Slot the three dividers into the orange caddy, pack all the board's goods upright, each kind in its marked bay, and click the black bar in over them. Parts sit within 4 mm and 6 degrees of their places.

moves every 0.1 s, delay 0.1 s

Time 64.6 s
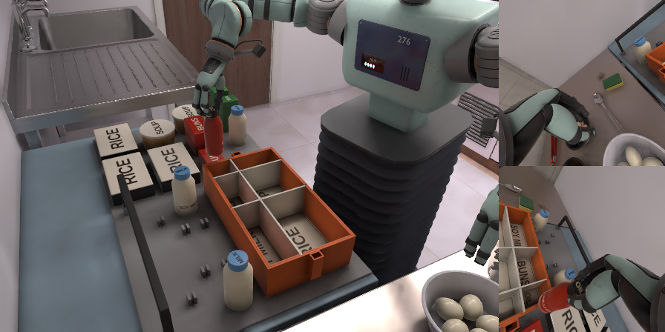C536 R480603442500600500442500418021t513521604i519554605m503553605e475563533 L578600340500600500570500571020t513477605i518445605m503444605e667544376

R507506495
R502506500
R500505501
R500502501
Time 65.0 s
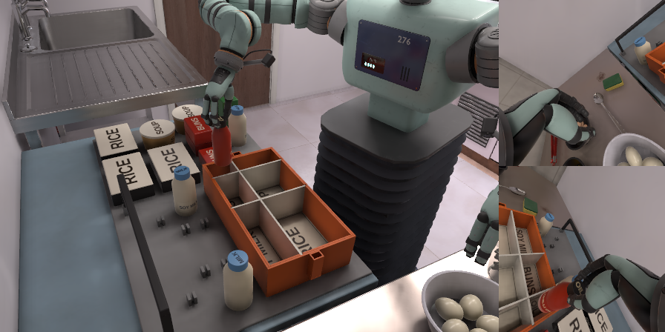C536 R482606439500600500443500418021t513521604i519554605m503553605e475565530 L578599340500600500570500571020t513477605i518445605m503444605e667544376

hold
hold
hold
hold
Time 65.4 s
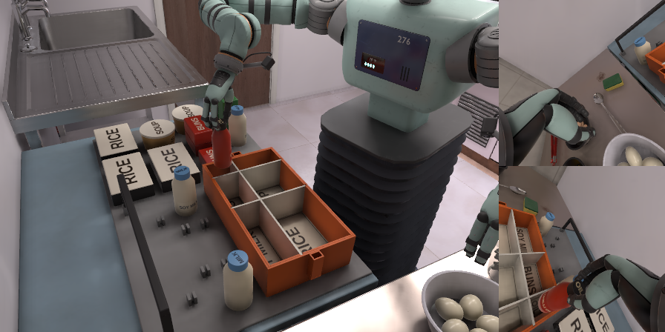C536 R482607439500600500443500418021t513521604i519554605m503553605e475566530 L578599340500600500570500571020t513477605i518445605m503444605e667544376

R500499503
hold
hold
hold
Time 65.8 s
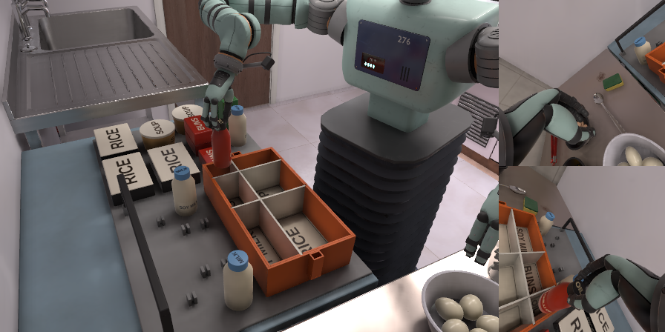C536 R482607439500600500443500418021t513521604i519554605m503553605e475566531 L578599340500600500570500571020t513477605i518445605m503444605e667544376

hold
R500499501
R500501501499499500500
R500505501
